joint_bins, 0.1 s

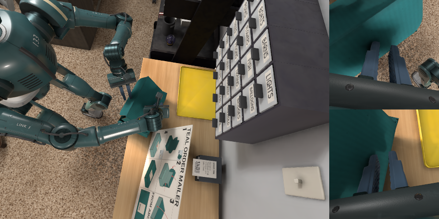R joints 84 -1 -89 36 -57 67 -85, 595 94 120, -7 65 -75, 93 31 18, 15. L joints 63 37 -56 120 -114 84 21, 449 58 173, 35 -42 -84, -78 -62 -1, 16. Torso joints 275. Base. Camera 650 -228 917, -2 36 -93, 94 33 10

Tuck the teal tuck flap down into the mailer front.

128 128 128 128 128 128 128 37 128 127 128 126 128 127 126 37 128 128 128 128
